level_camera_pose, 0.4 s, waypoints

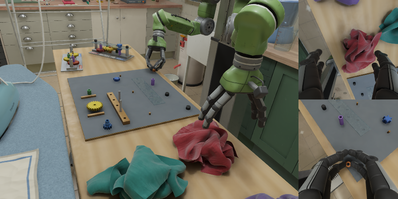R 41 416 1056, -11 81 -57, -98 0 20, 0, tips 18 -6 146, 18 7 146, -18 13 147, -18 -14 146. L 231 331 493, 0 100 0, -100 0 -9, 126, tips 18 74 147, 18 -74 147, -18 -74 147, -18 74 147. Base. Camera 454, 2 49 87, 100 -4 0
R510604514489581443402500520000t500500500i500500500m500500500r500500500 L558583373500600500400500491126t500500500i500500500m500500500r500500500 B500500500

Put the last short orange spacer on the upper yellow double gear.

R504598512486581444403500524000t500502500i500497499m500494498r500505499
